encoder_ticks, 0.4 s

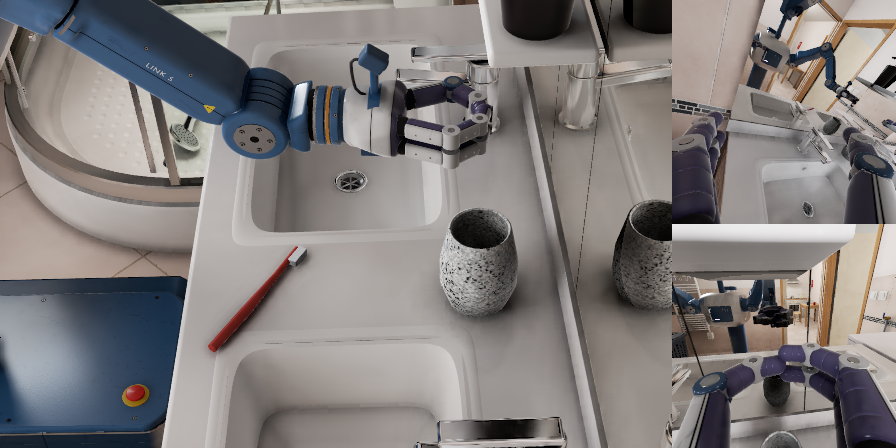R joints 141 25 92 -15 42 81, 788 -393 267, 99 -10 -1, -10 -99 2, 0, tips 0 -7 129, 12 3 130, -12 3 130. L joints 164 40 126 -43 34 105, 627 234 250, 90 -40 -15, -31 -86 40, 126, tips 0 75 145, 12 -74 147, -12 -74 147. Torso joints 609. Camera 685 -1221 916, -5 73 -69, 100 1 -7
3651,2334,3098,1876,2530,2968,0,0,-7,129,12,3,130,-12,3,130,3917,2504,3486,1556,2431,3237,126,0,75,145,12,-74,147,-12,-74,147,609

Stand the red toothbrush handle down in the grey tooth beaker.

3732,2369,3178,1957,2404,2769,27,0,-26,131,12,23,130,-12,23,130,3916,2503,3486,1555,2431,3239,126,0,75,145,12,-74,147,-12,-74,147,609
